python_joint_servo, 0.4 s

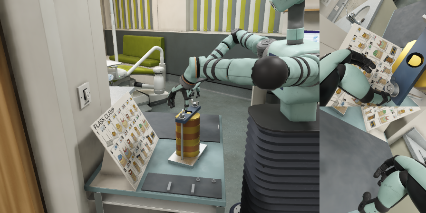R joints 80 94 -108 109 118 -18 -26, 439 -359 881, 0 0 -100, 77 64 0, 21, tips 13 16 91, 14 63 91, 6 36 63. L joints 87 71 -76 110 96 -58 43, 520 161 1026, 0 0 -100, -81 59 0, 54, tips 13 -6 105, 18 -72 105, 4 -73 105. Torso joints 259. Base. Camera 500 1138 1396, 10 -93 -35, -100 -9 -4
right.servo_j([1.405, 1.634, -1.881, 1.909, 2.067, -0.312, -0.447])
right.gripper.move(0.021)
right.move_thumb(0.013, 0.016, 0.091)
right.move_index(0.014, 0.063, 0.091)
right.move_middle(0.006, 0.036, 0.063)
left.servo_j([1.526, 1.239, -1.334, 1.919, 1.674, -1.016, 0.756])
left.gripper.move(0.054)
left.move_thumb(0.013, -0.006, 0.105)
left.move_index(0.018, -0.072, 0.105)
left.move_middle(0.004, -0.073, 0.105)
torso.move(0.259)
base.move(0.000, 0.000, 0.000)

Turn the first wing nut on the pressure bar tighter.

right.servo_j([1.416, 1.642, -1.884, 1.915, 2.065, -0.318, -0.441])
right.gripper.move(0.022)
right.move_thumb(0.013, 0.015, 0.090)
left.servo_j([1.728, 1.123, -1.518, 2.012, 1.516, -1.496, 1.948])
torso.move(0.256)
base.move(0.000, 0.000, 0.001)
